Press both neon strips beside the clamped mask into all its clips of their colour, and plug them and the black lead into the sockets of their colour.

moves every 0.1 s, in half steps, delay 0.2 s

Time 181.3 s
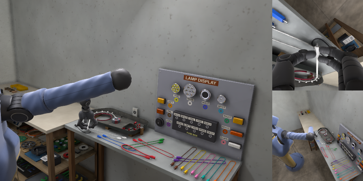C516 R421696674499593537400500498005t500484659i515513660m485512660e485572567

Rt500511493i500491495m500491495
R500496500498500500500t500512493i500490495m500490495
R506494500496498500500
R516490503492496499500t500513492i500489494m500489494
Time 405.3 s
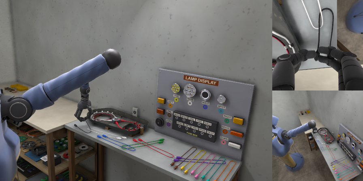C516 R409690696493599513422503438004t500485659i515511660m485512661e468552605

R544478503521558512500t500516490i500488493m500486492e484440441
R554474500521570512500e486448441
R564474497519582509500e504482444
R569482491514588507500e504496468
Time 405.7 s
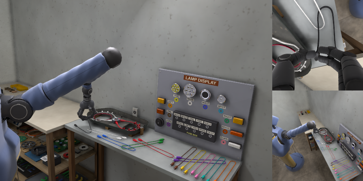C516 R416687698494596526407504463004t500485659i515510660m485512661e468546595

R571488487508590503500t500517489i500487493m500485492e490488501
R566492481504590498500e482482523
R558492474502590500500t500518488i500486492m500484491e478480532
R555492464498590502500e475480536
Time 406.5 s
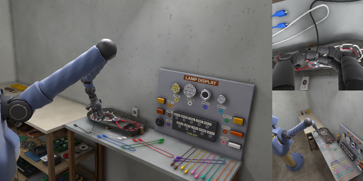C516 R445682689528594522443498582004t500485659i515510660m485512661e462536594

R540488449496570506500
R538484451497560508500
R536482452498550506500
R533478458498538506500e506498470
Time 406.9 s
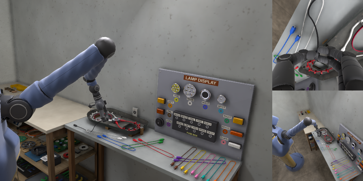C516 R455681678531595502500498600004t500485659i515510660m485512661e461535594

R531474466500526506500
R530472472502518504500
R530472474502512504500
R528472474500508504500
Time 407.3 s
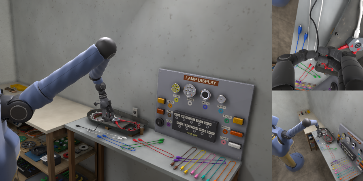C516 R462677669525597493530500596004t500485659i515510660m485512661e463534585

R526474476500506504500
R519478481500506504500
R513484489
R507492492500502500500
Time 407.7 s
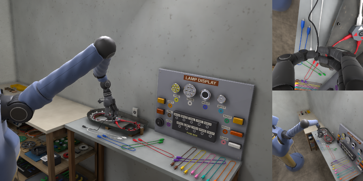C516 R468672664521597492536500593004t500485659i515510660m485512661e463532576

R500496496
hold
hold
R498492496
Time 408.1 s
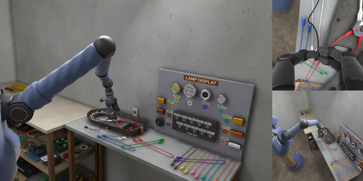C516 R471670662519598492539500592004t500485659i515510660m485512661e463532574

R500488494502500502500
R505482492
R509476489502502504500
R509474487502502504500
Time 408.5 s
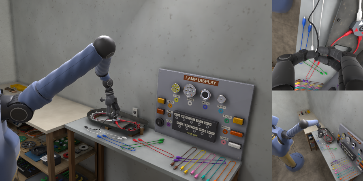C516 R471669661519598492539500592004t500485659i515510660m485512661e463531572

R509472487502502504500
R511470487502502504500e496492478
R511470487502502504500e496492476
R511470487502502504500e498496476
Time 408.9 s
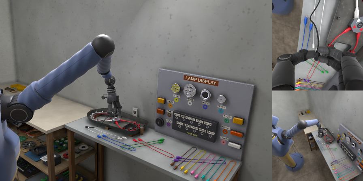C516 R474664659515599493540500592004t500485659i515510660m485512661e462530567

R511470487502502506500e498498478
R511472487502502504500e497498480
R509476487502502504500e499498482
R505480490
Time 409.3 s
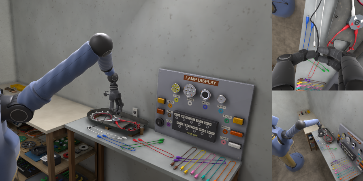C516 R476658657511599495541500591004t500485659i515510660m485512661e460527561

R502486494
hold
hold
hold
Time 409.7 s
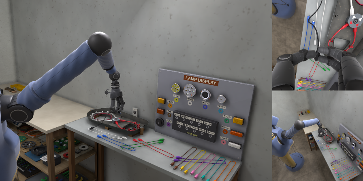C516 R478655655510599495542500591004t500485659i515510660m485512661e459526557

hold
hold
hold
hold
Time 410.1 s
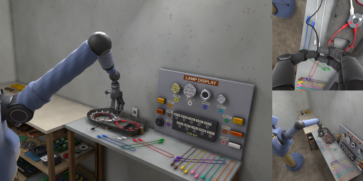C516 R478655655510599495542500591004t500485659i515510660m485512661e459526557

hold
R494498504506502506500
R485500511511504515500
R476506520516508525500
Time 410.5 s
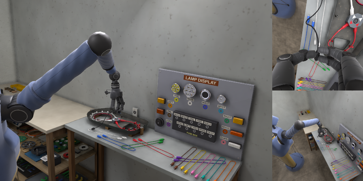C516 R478655655509599496542500591004t500485659i515510660m485512661e459526557

R468508532522512534500e549570457
R465512536523514538500e545568457
R467510538523514540500e545576457
R469512538523514538500e549590456
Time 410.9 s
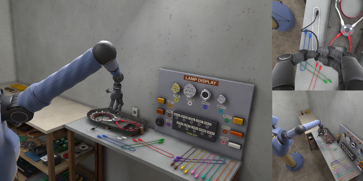C516 R472657662489599509549498587004t500485659i515510660m485512661e466536549

R475514536524516534500
R479514537524516530500
R483516539524516530500
R487518541524518528500
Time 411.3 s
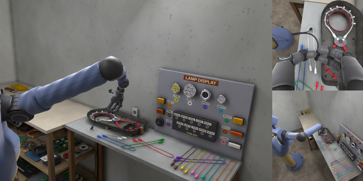C516 R465660671466590528559498581004t500485659i515510660m485512661e475553539

R489522543524518526500
R493522544526518526500
R497524546526520526500
R496524548528520526500
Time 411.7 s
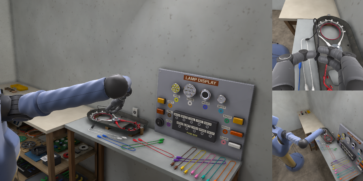C516 R463665681453575547569497572004t500485659i515510660m485512661e482573531

R502526552530520522500
R510528557533522520500
R518528557533524516500
R522526554533524512500
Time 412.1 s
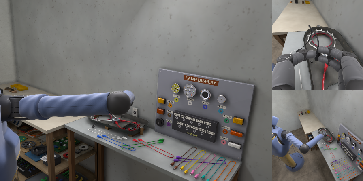C516 R463670693450554568579497561004t500485659i515510660m485512661e486592526

R523526546529520510500
R521526538523518510500
R520524528516516507500
R517520519512512503500
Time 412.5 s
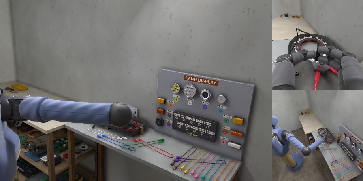C516 R468676705457532584588494547004t500485659i515510660m485512661e489608527

R511512513508508503500
R506506506504506502500
hold
hold
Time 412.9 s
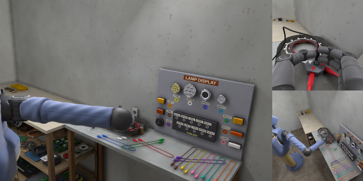C516 R471680710462524589591494540004t500485659i515510660m485512661e490614530

hold
R500502500506500502500
R502508502510500505500
R502510502508500505500
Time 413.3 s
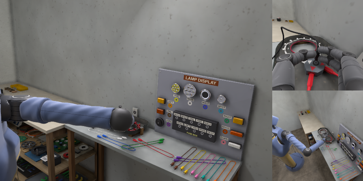C516 R471680710463523590592493539004t500485659i515510660m485512661e490615530

R500508500
R498506498
R496504498
R498502500
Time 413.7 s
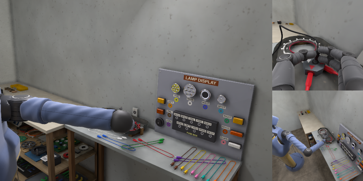C516 R472683710462518591592494539004t500485659i515510660m485512661e490618532

R498502500
R498504500
R498506500
hold
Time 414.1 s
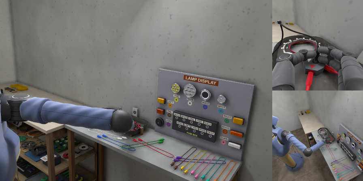C516 R472684710462518591592494539004t500485659i515510660m485512661e490618532

hold
hold
R498500498
hold
R496500498
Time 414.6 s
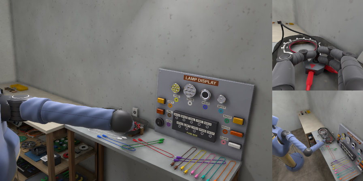C516 R472684710462518591592494539004t500485659i515510660m485512661e490618532

R496502498
hold
hold
R500500500
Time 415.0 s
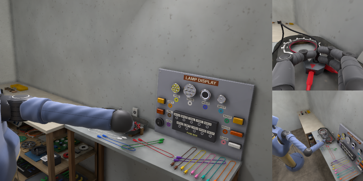C516 R472684710463518591592494539004t500485659i515510660m485512661e490618532

R500498500
R500500500
R500502500
hold
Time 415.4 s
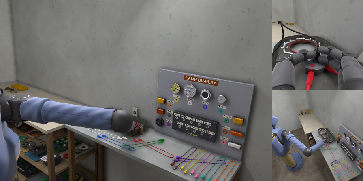C516 R472684710462518591592494539004t500485659i515510660m485512661e490618532

hold
R500506500
R500512500
R500514500
R500516500
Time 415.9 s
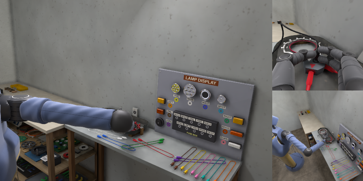C516 R472685710462518591592494539004t500485659i515510660m485512661e490618532

R500516500
R500520500
R500522500
R500522500
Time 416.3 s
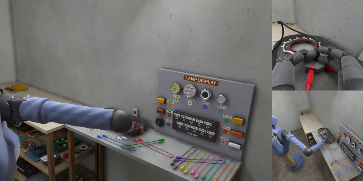C516 R472686710462518591592494539003t500485659i515510660m485512661e490619533

hold
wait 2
R500516500
R498510500
R498506500
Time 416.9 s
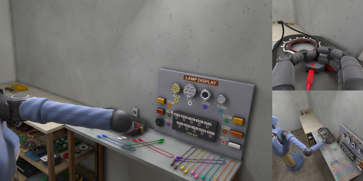C516 R472686710462517591592494539003t500485659i515510659m485512661e490619534

R498500500
R498498500
R498496500
hold
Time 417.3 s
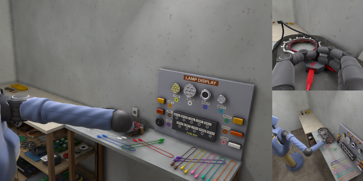C516 R472686710462518591592494539003t500485659i515509659m485512661e490618533

hold
R496494500
hold
R496492500
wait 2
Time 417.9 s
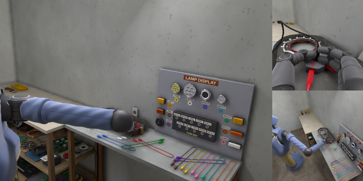C516 R472686710463518591592494539003t500485659i515509659m485512661e490618532

R498496498
hold
hold
hold
hold
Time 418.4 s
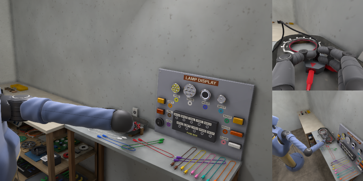C516 R472686710463518591592494539003t500485659i515509660m485512661e490618532

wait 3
Ri500486492
R498494500t500512492i500493495m500490494
R496494500t500500497i500505499m500502498
Rt500492499i500512500m500509499
Rt500491500i500513501m500511500
R498496500t500491501m500510500
Rt500497501i500504501m500504501
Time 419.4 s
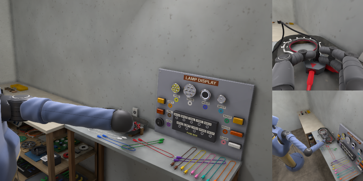C516 R471685710462518591592494539012t500481658i515516659m485516659e490618532

Rm500501500
Rt500501500m500499500
R498498498
hold
R500498498
R500498494
R503494488500498500500
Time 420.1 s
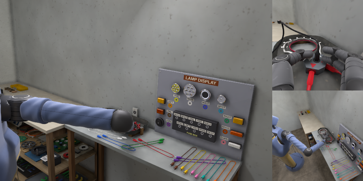C516 R471685711463518591592494539023t500476659i515523660m485522660e490618533

R506490478496496498500
R508484469490490493500
R507476460485482491500
R507474458479474488500e497458492
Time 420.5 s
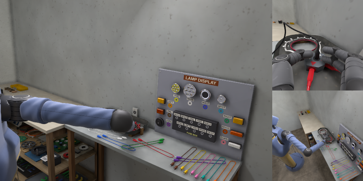C516 R472685708461520590591494540023t500476659i515523660m485522660e490617531

R505472458475466484500e499448510
R503472462477462484500e502436532
R501476464479460484500e504444548
R496480468486458479500e506468551
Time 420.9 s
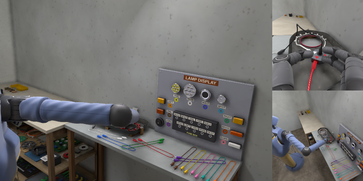C516 R474680699449536578582493557023t500476659i515523660m485522660e489607528

R488480471499452466500e506478549
R480482472509450455500e505486540
R476486478518450449500e501472536
R471490484524452446500e496450530
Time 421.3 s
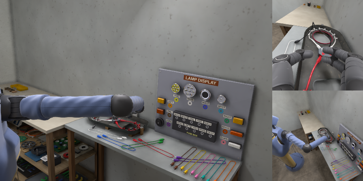C516 R473677691436552556558486580023t500476659i515522660m485522660e489597536

R471494486524452446500e492438529
R471494486524448446500e490434529
R469494486522446447500e490440529
R469494484520442447500e488440531
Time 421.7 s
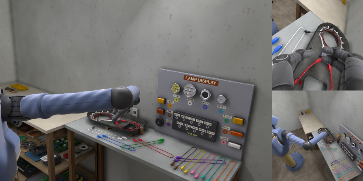C516 R468675686442569543515457589023t500476659i515523660m485522660e488588540

R469494484520438449500e485438537
R469494484516434451500e485442541
R469494486514430451500e483442547
R467496486510428453500
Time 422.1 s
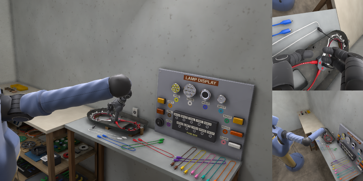C516 R462675683456584533458449575023t500476659i515522660m485522660e485573545

R467494484507428456500
R467494484503426460500
R467494484499424464500
R469496484495426466500
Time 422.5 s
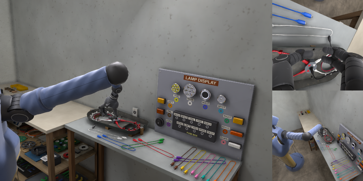C516 R456675680474594521412468535023t500476659i515523660m485522660e480560555

R471496486492428469500
R471496486490428473500
R471496484486430475500e465452574
R473496486484432477500e458448577
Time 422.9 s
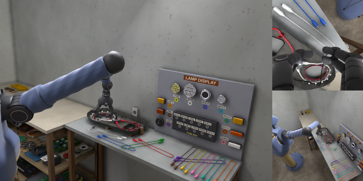C516 R450675676492599508402493481023t500476659i515523660m485522660e475549568

R469498488484426479500e469470570
R467500490485414481500e471478562
R468502496491408483500
R472502504501406484500
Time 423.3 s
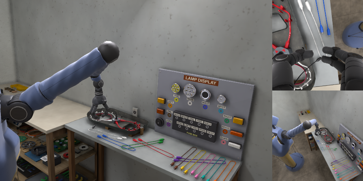C516 R444675674509600496427504432023t500476659i515523660m485522660e467539584

R473504508509406485500
R475508512515406485500
R475510516515406481500
R475510516514408473500
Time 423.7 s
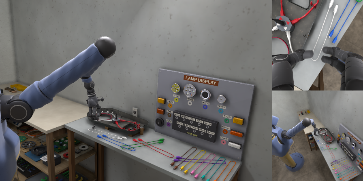C516 R438676675522597506491508401023t500476659i515523660m485522660e462534588

R473514518512414469500e519524489
R471524518512424467500e524534504
R473536518510440471500
R475548518508456477500
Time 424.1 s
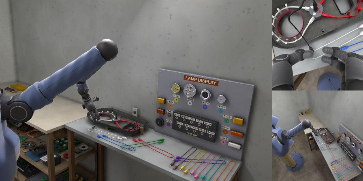C516 R433679680527591532558511419023t500476659i515522660m485522660e465537584

R479548516505472482500
R483534511503484490500
R490518503502492496500
R494504500
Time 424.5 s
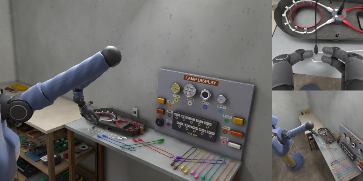C516 R428688685529584547584501446023t500476659i515522660m485522660e470547593

hold
hold
hold
hold
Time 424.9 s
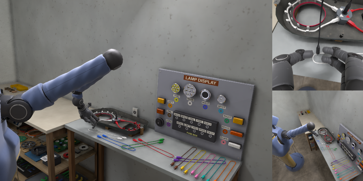C516 R427691685529583548586500449023t500476659i515522660m485522660e472551594

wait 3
R502502500498500500500
R504508504496500502500
R507516511496498504500
R511522515494498504500
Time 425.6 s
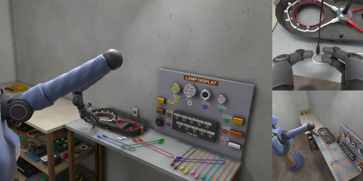C516 R427692686529583548586500449023t500476659i515522660m485522660e472551595

R511526515
R507522513498500502500
R504514506
R500506502
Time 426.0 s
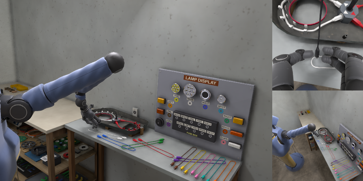C516 R430697689526585545586500450023t500476659i515522660m485522660e474556596

R498502500
R498498500
hold
hold
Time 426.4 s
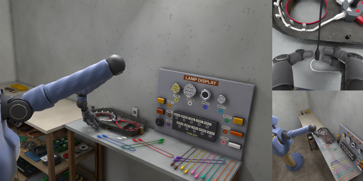C516 R431700690526586544586500449023t500476659i515522660m485522660e475559596

R500498500t500504500i500495500m500496500
R500500502t500505500m500495500
R498500502i500495500m500495500
R498498500t500503500i500495500m500495500
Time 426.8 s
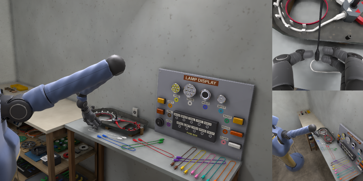C516 R431700690526586544586500449020t500478659i515521660m485521660e475559596

Rt500503500i500495500m500495500
Rt500503500i500495500m500495500
Rt500499500i500495500m500500499
Ri500495500m500501500
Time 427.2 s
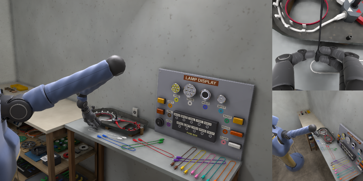C516 R431700691526586544586500449010t500482659i515515660m485515660e476560597

Ri500494499
Ri500494499
Rt500503499i500499499m500499500
Ri500499499m500498499
